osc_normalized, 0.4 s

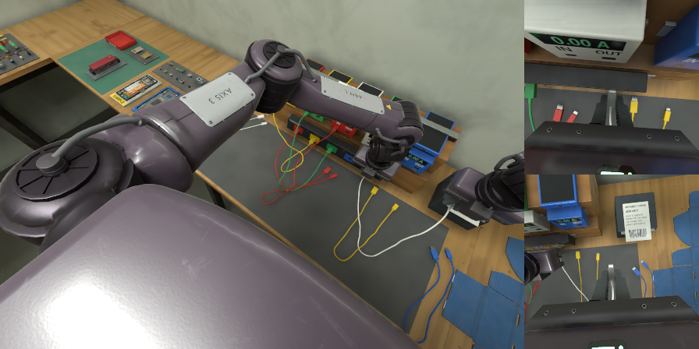R 532 -161 1019, 35 0 -94, -1 -100 0, 11. L 609 18 871, 33 0 -94, 0 -100 0, 14. Base. Camera 106 42 1473, 40 33 -85, 63 -78 0

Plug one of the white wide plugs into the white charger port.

[0.000, 0.004, 0.000, 0.000, 0.000, 0.000, 1.00, 0.050, -0.003, 0.001, 0.000, 0.000, 0.000, 1.00, -0.002, -0.001, 0.001]
